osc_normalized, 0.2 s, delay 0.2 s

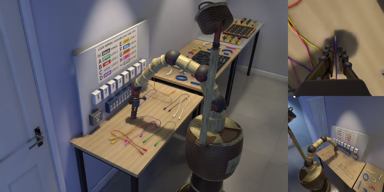R 627 231 48, 4 10 -99, 93 -36 0, 10. Base. Camera -833 1452 1453, 62 -57 -54, -67 -74 1

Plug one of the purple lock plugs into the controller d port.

[0.113, -0.096, 0.169, 0.025, -0.012, -0.370, 0.99, 0.000, 0.000, 0.000]
